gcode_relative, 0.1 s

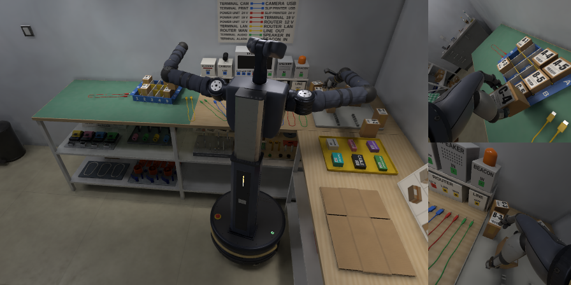R 625 -331 166, 1 27 -96, 99 15 5, 89, tips 15 -5 125, 24 99 126, 6 98 125, -10 40 67, -21 39 59. L 410 709 240, -1 0 -100, 16 -99 0, 48, tips 15 -16 124, 24 -78 126, 6 -79 125, -10 -43 56, -22 -42 51. Base. Camera -1222 -267 1091, 72 30 -62, 36 -93 -3

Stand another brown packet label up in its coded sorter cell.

T1 G91 G1 X8.0 Y-15.4 Z0.6 A-0.2 B0.8 C1.0 S88.9
T2 G91 G1 X-0.3 Y20.8 Z-1.3 A0.0 B0.0 C0.0 S32.7
